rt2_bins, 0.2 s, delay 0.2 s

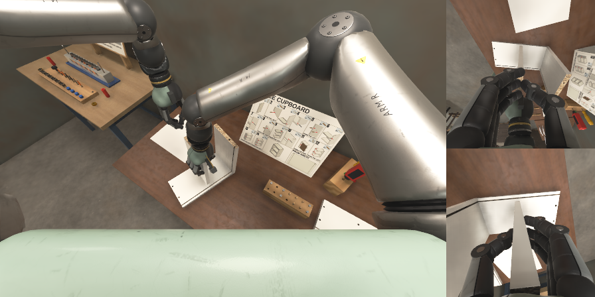R 418 85 184, -1 7 -100, -59 81 6, 9, tips 0 -14 144, 23 13 146, 0 13 146, -23 13 146. L 524 163 327, -18 -13 -98, 60 -80 0, 0, tips 0 9 145, 23 -2 146, 0 -6 147, -23 -3 146. Base. Head 0 57. Camera 126 1 774, 54 0 -84, 0 -100 0

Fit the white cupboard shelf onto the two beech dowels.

0 128 128 125 127 129 130 255 128 128 128 128 128 128 128 128 128 128 128 128 122 123 122 128 128 126 255 128 128 128 128 128 128 128 128 128 128 128 128 128 128 128 128 128
